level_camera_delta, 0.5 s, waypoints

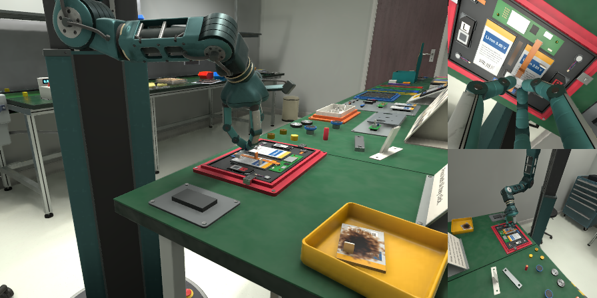R 55 196 646, 10 99 14, -59 17 -79, 8, tips 0 -20 152, 7 4 152, -8 4 152. Base. Camera 1054, 0 31 95, 100 0 0

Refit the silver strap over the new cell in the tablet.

R493511513501500500492i492495495m508496495 B500500500
